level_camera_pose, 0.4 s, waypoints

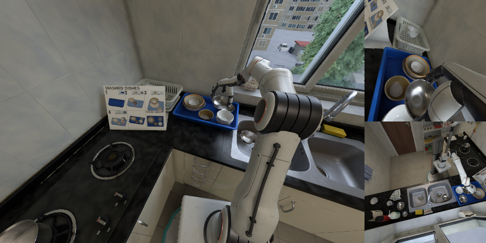R 267 492 693, -1 100 -1, -57 0 82, 115, tips 21 -1 177, 33 135 178, 9 135 178, -15 60 80, -31 59 73. Base. Camera 1480, 0 71 70, 100 0 0
R567623423499600499443500582115t500500500i500500500m500500500r500500500l500500500 B500500500

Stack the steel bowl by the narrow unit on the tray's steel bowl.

R585628439500600500443500582100t500514502i499492501m500492500l501500500
